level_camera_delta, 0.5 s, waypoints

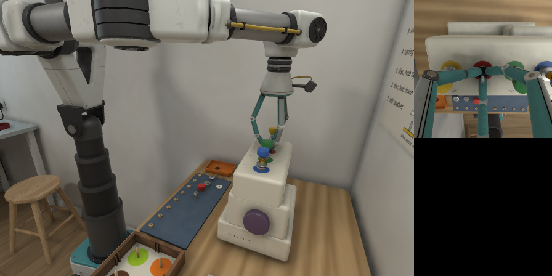R 183 247 583, 0 100 0, -81 0 -59, 9, tips 0 -10 199, 10 6 199, -10 6 199. Base. Camera 500, 0 36 93, 100 -1 0

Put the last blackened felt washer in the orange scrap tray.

R491441503500500500491t500514495i482489492m518490492 B500500500
